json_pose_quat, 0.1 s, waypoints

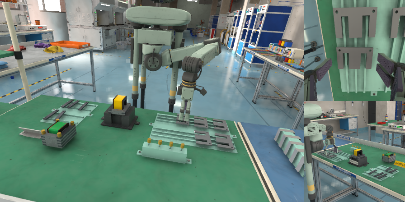R 520 224 44, 1 0 -100, 100 -2 0, 104. Base. Camera 1325 186 466, -90 -14 -42, -18 98 6
{"arm": {"position": [0.520, 0.224, 0.044], "rotation": [0.001, 0.716, 0.698, 0.002], "gripper": 0.104}, "base": [0.000, 0.000, 0.000]}

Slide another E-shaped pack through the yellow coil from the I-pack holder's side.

{"arm": {"position": [0.520, 0.224, 0.038], "rotation": [0.003, 0.719, 0.695, -0.001]}, "base": [-0.001, 0.000, 0.000]}
